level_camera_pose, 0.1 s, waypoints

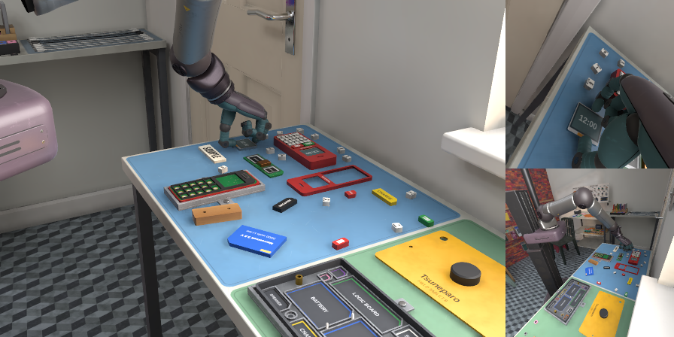R -18 451 1101, 0 100 0, 91 0 42, 21, tips 17 21 107, 17 71 108, 7 44 67, -10 40 59, -21 40 54. Base. Camera 450, 0 41 91, 100 0 0
R495613525500600500591500542021t500500500i500500500m500500500r500500500l500500500 B500500500

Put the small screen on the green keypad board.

R495613525500600500590500543007t500507498i501492497m500500497r500501498l500500499 B499500500
